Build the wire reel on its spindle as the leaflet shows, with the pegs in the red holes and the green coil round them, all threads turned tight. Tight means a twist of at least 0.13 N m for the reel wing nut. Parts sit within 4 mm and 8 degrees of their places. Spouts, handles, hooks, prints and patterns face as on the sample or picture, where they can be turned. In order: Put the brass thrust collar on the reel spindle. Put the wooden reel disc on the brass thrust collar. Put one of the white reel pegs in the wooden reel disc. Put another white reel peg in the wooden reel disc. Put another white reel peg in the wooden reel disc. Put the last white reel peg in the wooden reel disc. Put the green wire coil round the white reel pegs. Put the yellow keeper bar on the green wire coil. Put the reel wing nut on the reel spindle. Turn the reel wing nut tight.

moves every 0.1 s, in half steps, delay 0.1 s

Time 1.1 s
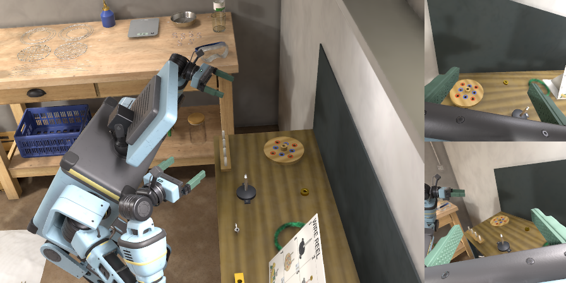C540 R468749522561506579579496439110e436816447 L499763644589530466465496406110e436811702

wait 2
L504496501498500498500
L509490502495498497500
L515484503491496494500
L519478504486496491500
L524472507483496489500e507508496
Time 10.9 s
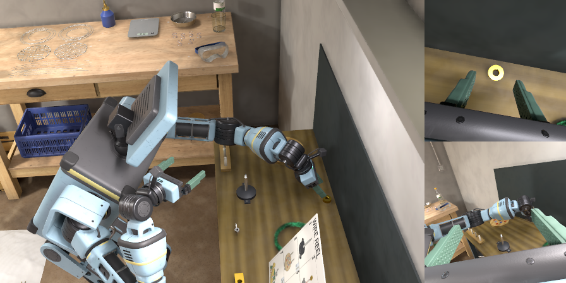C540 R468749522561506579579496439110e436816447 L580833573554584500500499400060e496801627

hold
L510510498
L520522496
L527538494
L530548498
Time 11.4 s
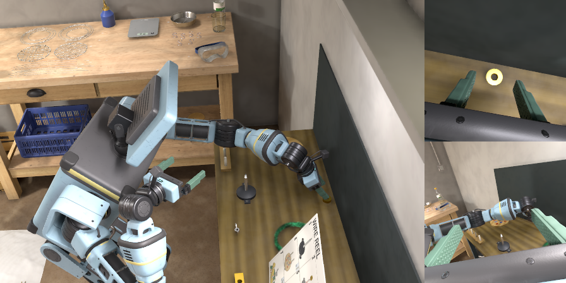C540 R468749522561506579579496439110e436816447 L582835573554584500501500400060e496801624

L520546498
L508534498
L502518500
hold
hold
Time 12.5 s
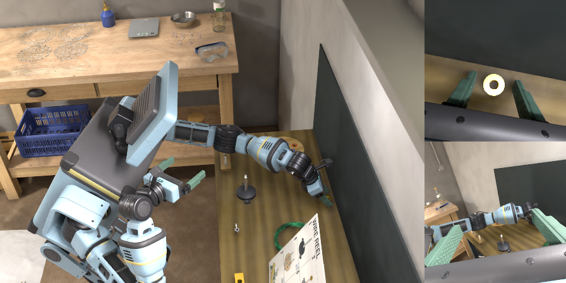C540 R468749522561506579579496439110e436816447 L587845572555584500500499400051e495803619

hold
hold
hold
L500500500500500500492
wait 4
L500486500500504500500
L498468498500508500500
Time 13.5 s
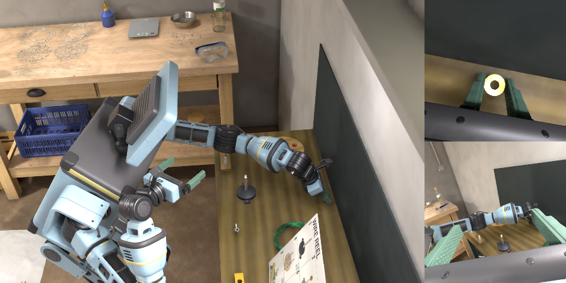C540 R468749522561506579579496439110e436816447 L587845572554584500500500400031e495803619

L490442500500516500500
L478424503500524500500
L461416508500530500500
L441422512500532502500
L426434516500532502500
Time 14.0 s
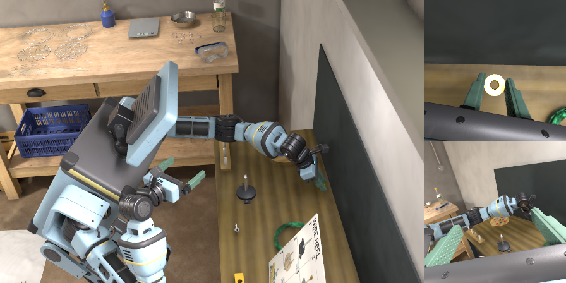C540 R468749522561506579579496439110e436816447 L580827573554584489480500402031e496799629

L414446518500534500500
L406458520500534502500e479498586
L400470521500534502500e477498583
L398478522500534502500
L397486524498534502500
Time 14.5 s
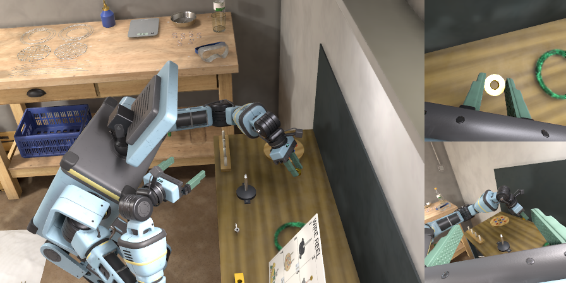C540 R468749522561506579579496439110e436816447 L555814579548584473450501413031e492798652

L397490524498534502500
L395496524500534502500
L394500522500534502500
L395504524500534502500
L401508523500532502500
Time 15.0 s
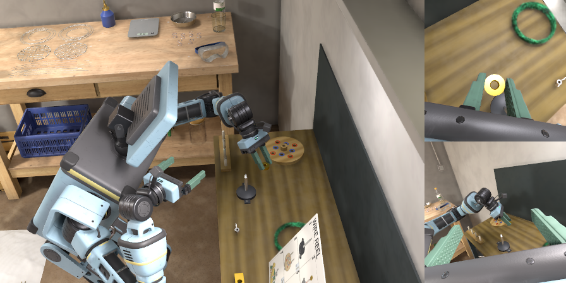C540 R468749522561506579579496439110e436816447 L526812586537584459425500433031e482799671

L412510521500528502500
L435510514500522502500
L459508509498514502500e476492523
L482504504
L494502501500502500500
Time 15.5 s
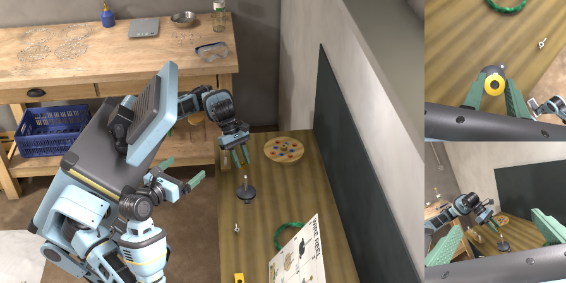C540 R468749522561506579579496439110e436816447 L509814590528584453414500449031e472799683

hold
hold
L506502489
L512504479
L515510474
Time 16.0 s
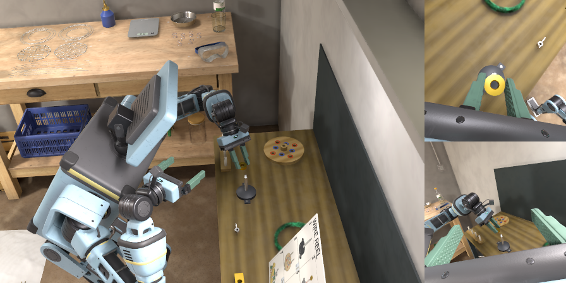C540 R468749522561506579579496439110e436816447 L509815589527584453413500450031e472799683

L513518477
L507524486
L501526496
L498526500
L500524502
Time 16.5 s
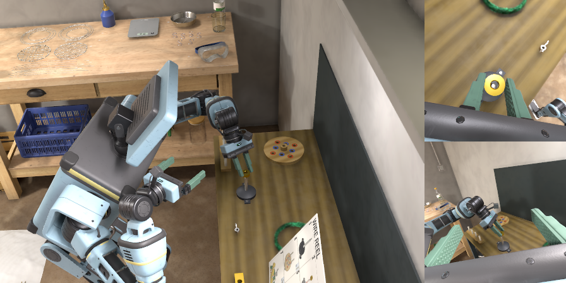C540 R468749522561506579579496439110e436816447 L511820585527584453413500450031e475802679

L500522500
L500520500
L500512500
hold
hold
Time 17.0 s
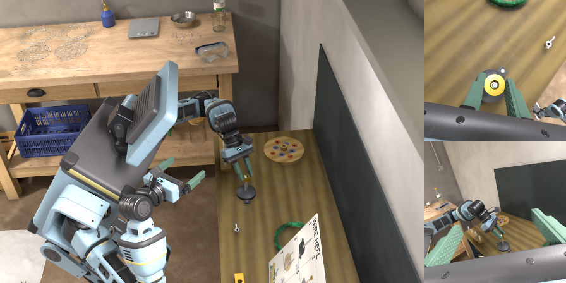C540 R468749522561506579579496439110e436816447 L511825585527584453413500450031e474804680

L500508500
L500522500
L500538500
L500550500
L500552500
L500544500
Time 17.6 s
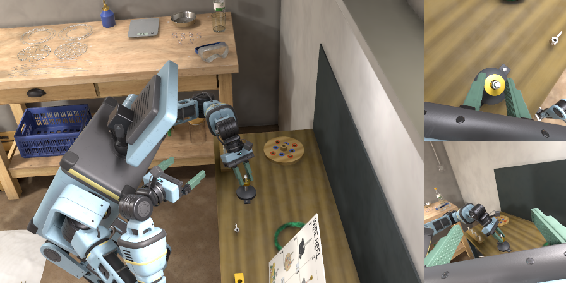C540 R468749522561506579579496439110e436816447 L511833585527584453413500450031e472807681

L500532500
L500520500
L500510500
hold
hold
